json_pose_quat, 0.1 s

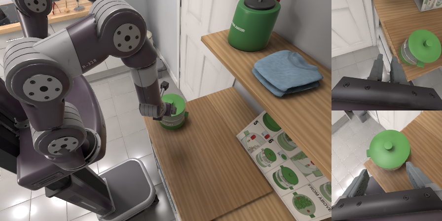R 385 -74 210, 37 44 -82, 77 -64 0, 90. L 455 174 220, 52 -38 -76, -58 -81 0, 21. Base. Camera 198 -515 838, 25 55 -80, 88 -47 -5
{"right": {"position": [0.385, -0.074, 0.210], "rotation": [0.129, -0.862, -0.406, -0.274], "gripper": 0.090}, "left": {"position": [0.455, 0.174, 0.220], "rotation": [0.106, 0.894, -0.288, 0.327], "gripper": 0.021}, "base": [0.000, 0.000, 0.000]}

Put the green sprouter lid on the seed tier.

{"right": {"position": [0.354, -0.100, 0.215], "rotation": [0.130, -0.863, -0.405, -0.272]}}
